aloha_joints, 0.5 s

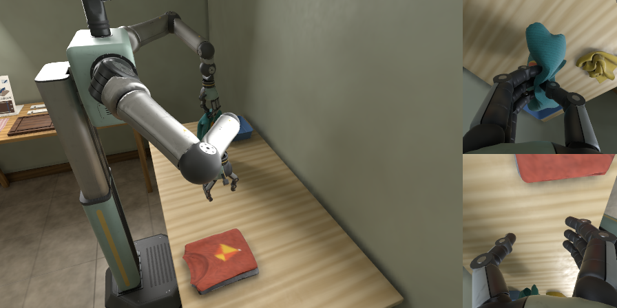R joints 54 61 -77 124 -83 -25 -30, 364 -274 176, 1 0 -100, -100 0 -1, 82, tips 0 -51 145, 23 49 146, 0 49 146, -23 49 147. L joints 103 40 -114 117 -71 2 119, 460 188 285, 0 -1 -100, -69 72 -1, 2, tips 0 7 143, 23 -6 144, 0 -13 147, -23 -5 145. Torso joints 916. Base. Camera 131 -1022 897, 28 77 -57, 94 -34 0
[1.800, 0.704, -1.985, 2.040, -1.247, 0.033, 2.073, 0.01, 0.000, 0.007, 0.143, 0.023, -0.006, 0.144, 0.000, -0.013, 0.147, -0.023, -0.005, 0.145, 0.942, 1.064, -1.338, 2.170, -1.453, -0.434, -0.525, 0.65, 0.000, -0.051, 0.145, 0.023, 0.049, 0.146, 0.000, 0.049, 0.146, -0.023, 0.049, 0.147, 0.916, 0.000, 0.000, 0.000]

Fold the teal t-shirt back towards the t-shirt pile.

[1.799, 0.682, -1.984, 2.021, -1.245, 0.042, 2.016, 0.00, 0.000, 0.000, 0.139, 0.023, -0.004, 0.144, 0.000, -0.004, 0.144, -0.023, -0.004, 0.144, 0.942, 1.064, -1.338, 2.170, -1.452, -0.435, -0.526, 0.65, 0.000, -0.051, 0.144, 0.023, 0.049, 0.146, 0.000, 0.049, 0.147, -0.023, 0.049, 0.147, 0.916, 0.000, 0.000, 0.000]
